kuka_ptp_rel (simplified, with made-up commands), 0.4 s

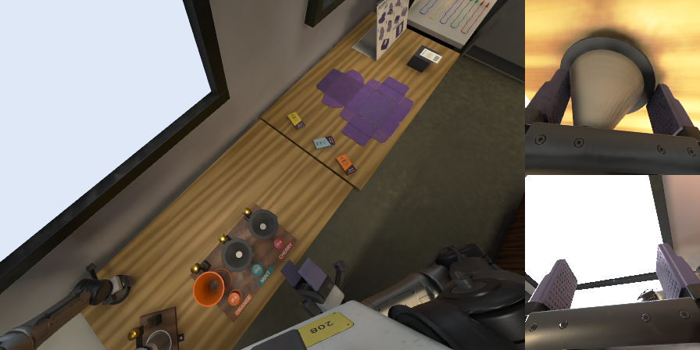R joints -7 46 -92 139 -108 -67 15, 154 -85 432, 90 40 18, 6 30 -95, 94. L joints 38 57 -110 61 72 -26 39, 292 576 35, -3 17 -99, 19 -97 -17, 91. Torso joints 639. Base. Head -20 69. Camera 213 -19 962, 34 -12 -93, -34 -94 0

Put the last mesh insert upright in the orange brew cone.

R: PTP_REL {A1 0.01, A2 0.08, A3 -0.01, A4 -0.11, A5 -0.06, A6 -0.06, A7 0.17}
L: PTP_REL {A1 8.37, A2 11.99, A3 -0.84, A4 19.21, A5 -8.50, A6 -8.07, A7 6.52}
L: GRIP(88.4)
